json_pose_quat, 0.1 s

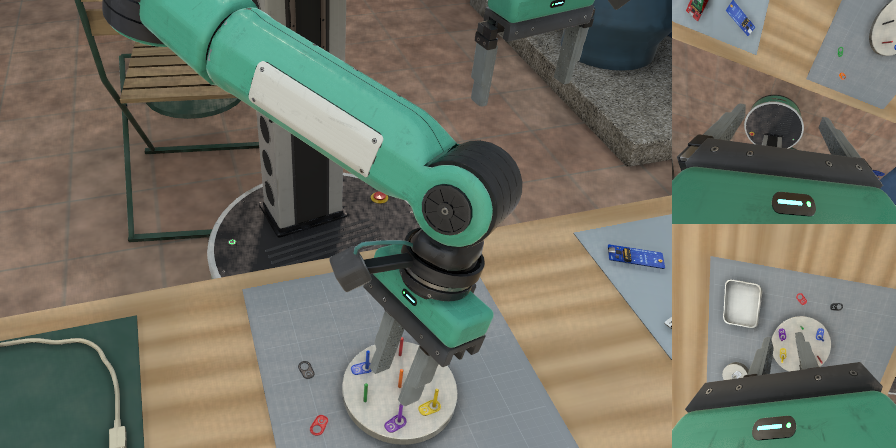R 797 -273 890, 5 -26 -96, -99 -17 -1, 34. L 578 7 1026, 0 0 -100, 0 -100 0, 110. Camera 1110 -488 1426, -67 32 -67, 42 91 1
{"right": {"position": [0.797, -0.273, 0.890], "rotation": [0.083, 0.758, -0.638, 0.104], "gripper": 0.034}, "left": {"position": [0.578, 0.007, 1.026], "rotation": [0.001, -1.000, -0.001, 0.001], "gripper": 0.110}}

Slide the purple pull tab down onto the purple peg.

{"right": {"position": [0.773, -0.272, 0.924], "rotation": [0.083, 0.758, -0.638, 0.103], "gripper": 0.038}}
